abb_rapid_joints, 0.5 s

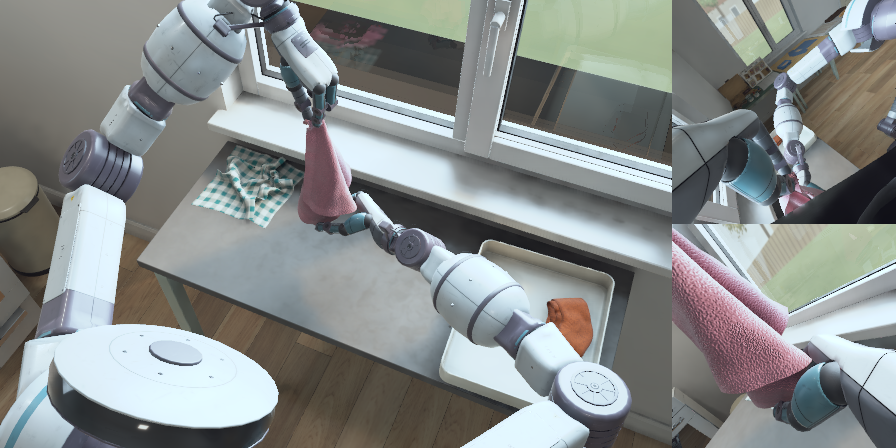R joints 108 37 -93 97 130 -12 21, 752 128 137, -32 87 -38, 94 34 0, 5, tips 21 45 154, 30 69 155, 6 72 155. L joints 125 32 -54 76 116 -105 -48, 741 123 475, 0 -1 -100, 26 97 -1, 0, tips 23 -47 154, 24 -69 156, 9 -56 79. Torso joints 368. Base. Camera -31 -322 1315, 53 29 -80, 42 -91 -4
T_ROB_R: MoveAbsJ [107.8,37.3,-93.4,96.5,129.9,-12.2,21.3], vmax, fine, tool0;
T_ROB_R: g_MoveTo 5.0;
T_ROB_R: Set_thumb [21.5,44.7,153.6];
T_ROB_R: Set_index [30.0,68.5,155.2];
T_ROB_R: Set_middle [6.1,71.7,154.8];
T_ROB_L: MoveAbsJ [124.7,32.1,-53.7,75.9,116.3,-105.0,-47.5], vmax, fine, tool0;
T_ROB_L: g_MoveTo 0.0;
T_ROB_L: Set_thumb [22.6,-46.7,153.5];
T_ROB_L: Set_index [24.3,-68.9,155.8];
T_ROB_L: Set_middle [8.8,-55.9,78.6];
Set_torso [368.2];
Set_base [0.0,0.0,0.0];

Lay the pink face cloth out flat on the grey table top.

T_ROB_R: MoveAbsJ [108.0,37.1,-93.8,96.6,129.7,-11.9,21.7], vmax, fine, tool0;
T_ROB_R: g_MoveTo 0.0;
T_ROB_R: Set_thumb [21.3,48.8,152.5];
T_ROB_R: Set_index [30.0,60.2,154.7];
T_ROB_R: Set_middle [6.1,60.5,154.0];
T_ROB_L: Set_thumb [22.8,-64.3,147.5];
T_ROB_L: Set_index [27.6,-49.5,148.5];
T_ROB_L: Set_middle [8.9,-55.9,78.5];
Set_base [-0.1,0.0,0.0];
